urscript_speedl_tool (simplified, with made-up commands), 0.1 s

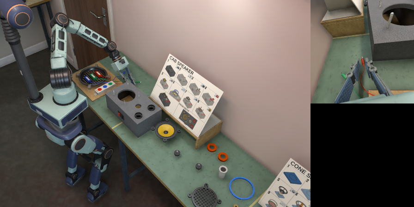R -151 1471 1585, 49 77 -42, -63 -2 -77, 21. Base. Camera 1532, 1 72 69, 100 -1 0

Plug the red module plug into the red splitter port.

speedl(in_tool([0.018, 0.002, 0.038, -0.06, 0.00, 0.08]), a=5)
rq_move(216)
set_base([0.000, 0.000, 0.00])
